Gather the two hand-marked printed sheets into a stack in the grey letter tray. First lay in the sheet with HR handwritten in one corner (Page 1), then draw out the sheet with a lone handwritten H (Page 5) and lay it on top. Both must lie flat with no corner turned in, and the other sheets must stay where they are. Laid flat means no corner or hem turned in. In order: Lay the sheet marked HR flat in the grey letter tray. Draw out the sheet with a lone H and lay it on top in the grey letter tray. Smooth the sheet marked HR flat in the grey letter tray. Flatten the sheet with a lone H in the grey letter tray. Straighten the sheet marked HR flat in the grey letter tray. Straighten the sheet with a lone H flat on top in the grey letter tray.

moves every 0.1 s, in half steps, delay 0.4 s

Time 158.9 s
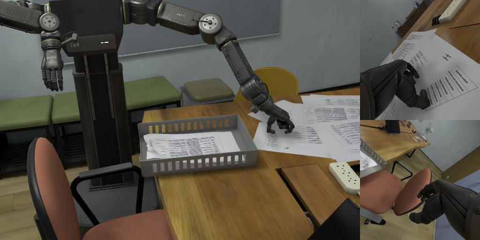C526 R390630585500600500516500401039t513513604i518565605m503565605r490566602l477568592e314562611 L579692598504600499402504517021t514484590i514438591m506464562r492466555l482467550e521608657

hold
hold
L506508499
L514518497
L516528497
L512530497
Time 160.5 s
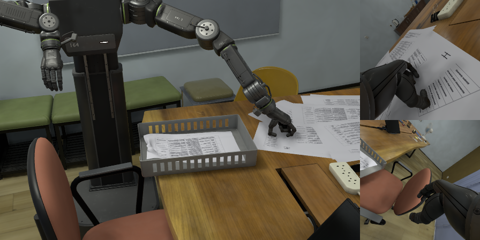C526 R390630585500600500516500401039t513513604i518565605m503565605r490566602l477568592e314562611 L581696598502600499402502517020t514484590i514438591m506464562r492466555l482467550e519612654

L491506504t501495500
L489506504t500498500i500501500
L487506505t500493498i501507497m500500499r500500499l500500499
Lt502486496i503515494m500500497r500500498l500500498
L489504504t503481492i504520490r500500497
Lt503483494i503516493m500500497l501500498
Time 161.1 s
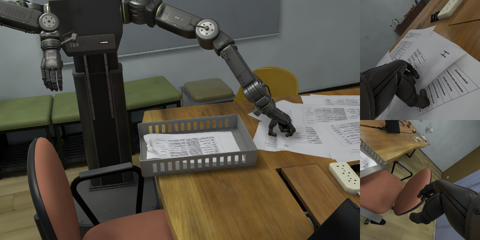C526 R390630585500600500516500401039t513513604i518565605m503565605r490566602l477568592e314562611 L580696598502600499402502517017t514482590i514440591m506464562r492466555l482467550e519612654

L492500502t500504502i499498503m500500502r500500502l500500502
Lt500498501i500503502m500500501r500500501l500500501
Lt501490496i502510497m500500498r500499498l500499499
Lt502485493i503514493m500500497r500500497l501500498
Lt500502502i500499503m500500503r500500502l500500501
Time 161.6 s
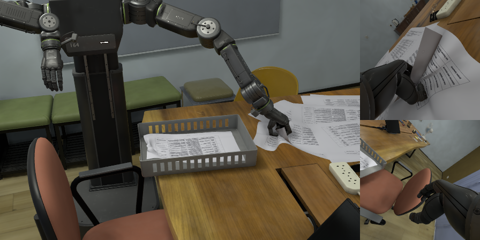C526 R390630585500600500516500401039t513513604i518565605m503565605r490566602l477568592e314562611 L579697598502600500402502517000t515469586i516453585m506464559r492466553l482467548e520611655

Lt501493498i501507499m500500502r500500501l500500501
Lt502486492i503513493m500499499r499499499l500499499
L498498502t501487493i502512494m500500497r500500498
Lt501489495i502510496m500500497r500500498l500500498
Lm500500497r500500498l500500498
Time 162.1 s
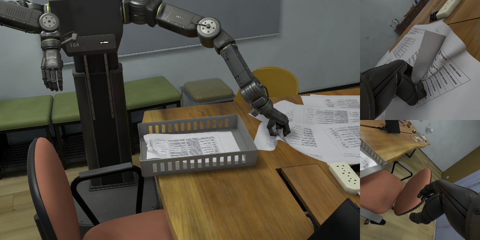C526 R390630585500600500516500401039t513513604i518565605m503565605r490566602l477568592e314562611 L578696598502600500402502517000t515468588i516455588m506464559r492466552l482467548e520611655

Lt501488494i502510495r500500498
Lm500500497r500500498l500499498
Lt501489495i502509496r500500498
Lt501494498i501505499m500500498r500499498l500499498
L498500502500498500500t500499500i500500501m500500498r500499498
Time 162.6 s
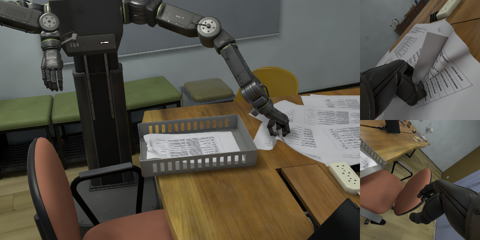C526 R390630585500600500516500401039t513513604i518565605m503565605r490566602l477568592e314562611 L579696598502600500402502517000t515468589i516457590m506463557r492466551l482466546e520610655

L504500501500496500500t500500501i500499501m500499501r500499500l500501500
L509500502500494500500m500500504r500500503l501501503
L515500503500492500500m499500506r500501505l501502504
L517500502500490500500m499500505r500501505l500501504
L521500504500488500500i499497501m500500506r500501505l500501504
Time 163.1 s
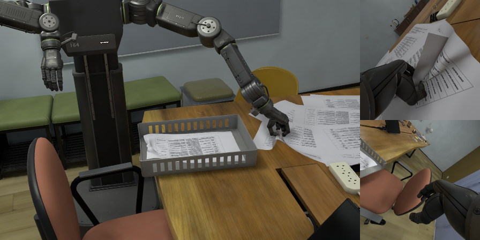C526 R390630585500600500516500401039t513513604i518565605m503565605r490566602l477568592e314562611 L578696598502600500402502517000t515469590i516457590m506463553r492465548l482465544e520610655

L521500504500488500500t500499500m500500502
L519500504500488500500t500498500i499497501m500500502
L517500502502488500500m500500501
L513500503i500498501
L509500504500494498500t500499500
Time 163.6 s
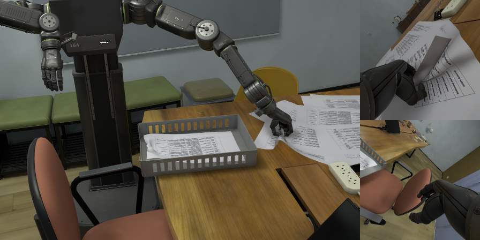C526 R390630585500600500516500401039t513513604i518565605m503565605r490566602l477568592e314562611 L582696598502600500401502512000t515469591i516455591m505463560r492466554l482467548e518613653

L503500503500496498500
Li499498502
hold
hold
hold
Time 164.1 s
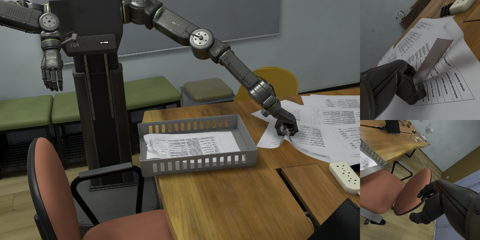C526 R390630585500600500516500401039t513513604i518565605m503565605r490566602l477568592e314562611 L585696598501600500400501505000t515468591i516453591m505463562r492466555l482467550e512620647

L499498504500502500500t500504499i499494501
L499496504500506500500t500509500i498489501
L501494504500512500500i498488501
L500490502500518500500i498490500
L502490502500522500500
